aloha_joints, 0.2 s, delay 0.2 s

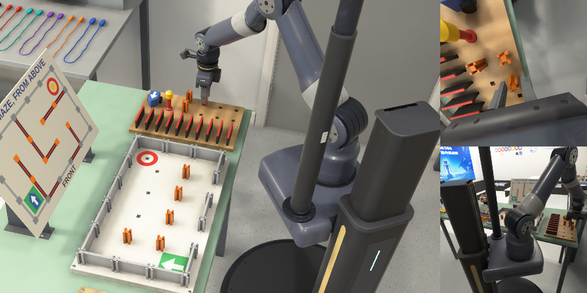R joints -26 51 80 0 49 -32, 510 216 36, 0 0 -100, 85 -53 0, 31. Torso joints 507. Base. Camera -840 743 1168, 67 -30 -68, -35 -94 7
[-0.446, 0.883, 1.394, 0.001, 0.862, -0.563, 0.28, 0.507, 0.000, 0.000, 0.000]

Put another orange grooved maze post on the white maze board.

[-0.447, 0.884, 1.393, 0.000, 0.865, -0.562, 0.00, 0.507, 0.000, 0.000, 0.000]
